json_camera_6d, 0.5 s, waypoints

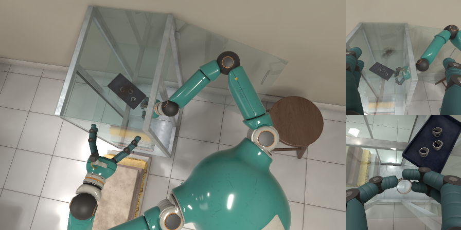R -145 -29 1314, -58 0 82, 12 -99 8, 12, tips 0 -16 130, 12 6 130, -12 18 131. L -187 65 858, 25 -80 54, 97 22 -13, 126, tips 0 75 145, 12 -74 147, -12 -74 147. Camera 1292, -9 -27 -96
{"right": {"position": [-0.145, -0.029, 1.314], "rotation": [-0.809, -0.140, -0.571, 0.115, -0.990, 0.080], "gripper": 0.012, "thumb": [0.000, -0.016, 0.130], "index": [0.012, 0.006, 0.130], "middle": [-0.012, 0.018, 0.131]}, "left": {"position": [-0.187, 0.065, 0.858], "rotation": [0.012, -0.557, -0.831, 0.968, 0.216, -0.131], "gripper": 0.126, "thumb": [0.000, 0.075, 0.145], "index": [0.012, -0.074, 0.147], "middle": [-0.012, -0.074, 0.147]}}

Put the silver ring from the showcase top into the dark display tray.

{"right": {"position": [-0.288, -0.081, 1.348], "rotation": [-0.486, -0.470, -0.737, 0.610, -0.786, 0.100], "gripper": 0.000, "thumb": [0.000, -0.014, 0.128], "index": [0.012, 0.006, 0.130], "middle": [-0.012, 0.014, 0.129]}, "left": {"position": [-0.187, 0.065, 0.858], "rotation": [0.012, -0.557, -0.831, 0.968, 0.216, -0.131], "gripper": 0.126, "thumb": [0.000, 0.075, 0.145], "index": [0.012, -0.074, 0.147], "middle": [-0.012, -0.074, 0.147]}}
